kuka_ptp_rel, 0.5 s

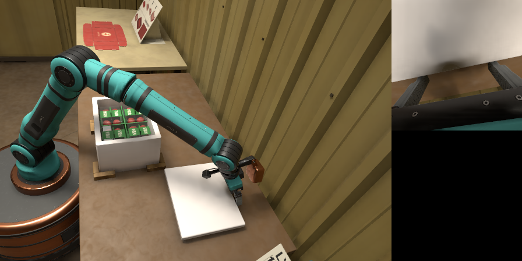R joints 32 28 82 14 54 -42, 864 -445 26, 35 2 -94, -5 100 0, 110. Base. Camera 466 -950 810, 28 71 -65, 96 -23 15

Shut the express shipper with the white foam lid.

PTP_REL {A1 4.36, A2 -6.78, A3 10.43, A4 3.17, A5 -0.86, A6 -11.66}
